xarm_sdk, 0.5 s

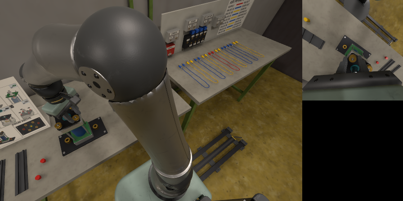R 413 227 211, 0 0 -100, -66 75 0, 32. Base. Camera -3 110 678, 53 -33 -78, -53 -85 0
arm.set_servo_cartesian([413.0, 226.7, 211.1, -179.9, 0.1, -138.5])
arm.set_gripper_position(250)
base.move(0.0, 0.0, 0.0)

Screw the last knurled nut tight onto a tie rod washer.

arm.set_servo_cartesian([426.5, 189.5, 272.6, -179.9, 0.3, -115.6])
